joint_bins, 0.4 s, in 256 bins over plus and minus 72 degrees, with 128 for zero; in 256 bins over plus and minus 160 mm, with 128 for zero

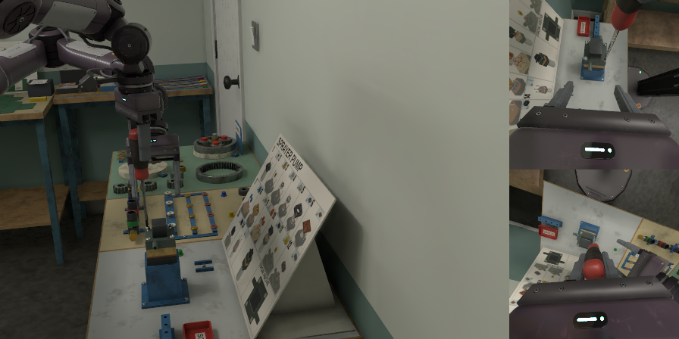R joints 135 -4 -111 84 -71 48 151, 437 77 303, -1 0 -100, -45 90 1, 29. L joints 117 65 -119 115 -51 29 61, 453 159 187, 3 -57 -82, -100 -6 1, 78. Torso joints 728. Base. Camera 539 -1042 646, 10 94 -33, 99 -11 -3

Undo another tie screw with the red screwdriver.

135 126 119 132 143 133 81 0 128 128 128 128 128 128 128 182 127 128 128 128
